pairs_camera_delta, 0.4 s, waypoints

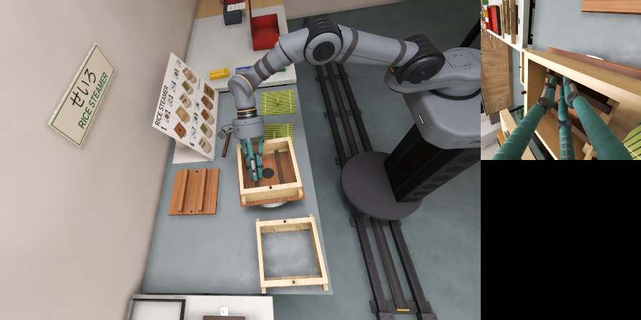R 52 52 761, 15 95 28, -76 -7 65, 17. Base. Camera 813, -16 -50 -85

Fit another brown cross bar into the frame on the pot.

grip=+15 | base forward=+0 left=+0 turn_left=+0.0
